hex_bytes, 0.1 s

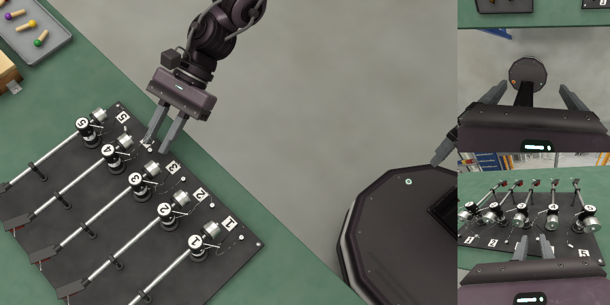R -144 757 387, -48 50 -72, -83 0 56, 24. L 310 593 228, 0 100 0, -61 0 79, 110. Camera 796, -2 90 43, 100 2 0

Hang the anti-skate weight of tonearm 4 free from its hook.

7FF8047F7800800800C77800800800800800800000
